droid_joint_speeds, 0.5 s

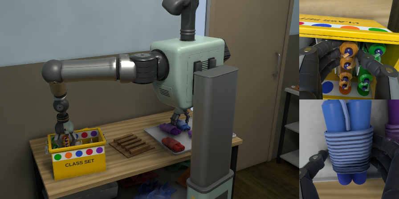R joints 58 47 -93 51 -56 0 18, 522 -479 30, -1 0 -100, 22 98 0, 80, tips 0 -50 145, 23 49 147, 0 48 146, -23 48 146. L joints 92 53 -124 89 -55 3 14, 523 379 168, 1 -3 -100, 38 92 -3, 26, tips 0 21 145, 23 -19 146, 0 -22 147, -23 -22 147. Torso joints 927. Base. Camera -861 1020 963, 71 -62 -35, -66 -75 -1

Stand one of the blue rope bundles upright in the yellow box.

[0.00, 0.00, 0.00, -0.01, 0.00, 0.00, 0.00, 0.46, 0.000, 0.001, 0.000, 0.000, -0.009, 0.000, 0.000, -0.006, 0.000, 0.000, -0.009, 0.000, -0.05, -0.01, 0.00, -0.02, 0.06, -0.03, -0.01, 0.91, 0.000, 0.000, 0.000, 0.000, 0.000, 0.000, 0.000, 0.000, 0.000, 0.000, 0.000, 0.000, 0.000, 0.000, 0.000, 0.000]
